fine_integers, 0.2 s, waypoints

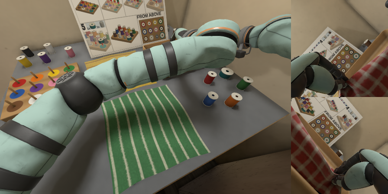R 749 -268 57, 37 18 -91, 82 40 41, 0, tips 12 38 104, 19 44 106, 3 42 105. L 687 -108 92, 48 12 -87, -84 -20 -50, 0, tips 11 -37 103, 18 -41 105, 3 -38 104. Base. Head 0 28. Camera 304 -2 314, 60 0 -80, 0 -100 0
74878,-26777,5687,15193,24390,5192,0,1184,3791,10388,1889,4378,10605,312,4199,10527,68665,-10835,9201,-21206,16692,-4454,0,1148,-3736,10336,1807,-4087,10501,311,-3816,10443,0,0,0,-2,4888

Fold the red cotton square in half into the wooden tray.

75528,-26496,5468,15207,24408,5141,0,1875,7346,8026,1353,1369,8767,433,2844,9708,69845,-10358,8612,-21189,16699,-4440,0,1871,-7085,8118,1482,-1626,8970,526,-2659,9645,11,-7,0,-3,4892
